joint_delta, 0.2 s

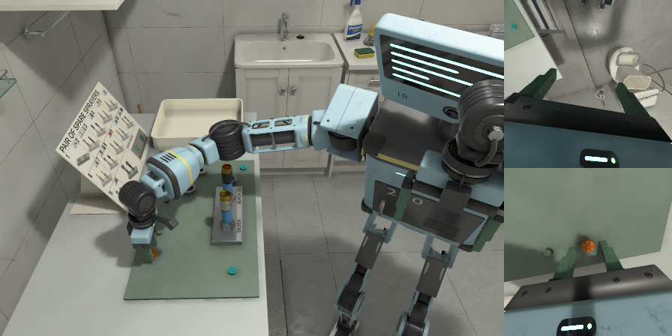R joints 86 68 -58 63 79 -87 50, 498 -627 34, 0 -1 -100, 86 52 0, 45. L joints 150 10 -76 76 119 -115 76, 431 23 450, 0 0 -100, 0 100 0, 110. Torso joints 398. Base. Camera 931 -19 912, -65 -40 -64, -52 85 0

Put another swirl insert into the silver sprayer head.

R494493500487503505490500
